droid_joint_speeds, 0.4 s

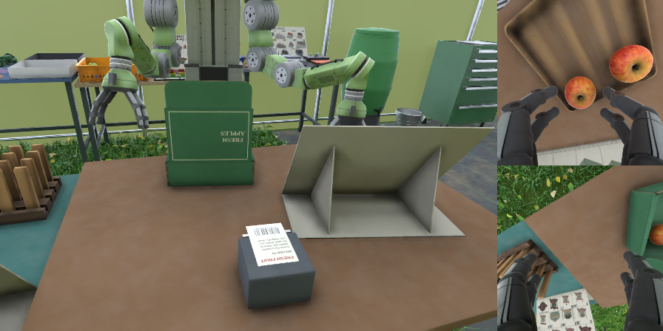R joints 6 -11 83 50 44 -129 -39, 579 -262 161, 33 -7 -94, 21 98 0, 126, tips 18 -74 146, 18 74 146, -18 74 147, -18 -74 147. L joints 35 7 59 44 56 -134 -91, 516 465 68, 13 -5 -99, 31 95 0, 66, tips 19 41 147, 18 -41 146, -18 -41 146, -18 41 146. Torso joints 640. Base. Camera 1497 42 486, -89 8 -45, 7 100 3

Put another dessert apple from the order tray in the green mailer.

[0.00, 0.00, 0.00, 0.00, 0.00, 0.00, 0.00, 0.00, 0.000, 0.000, 0.000, 0.000, 0.000, 0.000, 0.000, 0.000, 0.000, 0.000, 0.000, 0.000, 0.00, 0.01, -0.15, 0.04, -0.12, 0.18, -0.13, 0.59, 0.000, -0.012, 0.000, 0.000, 0.013, 0.000, 0.000, 0.013, 0.000, 0.000, -0.013, 0.000, 0.000, 0.000, 0.000, 0.000]
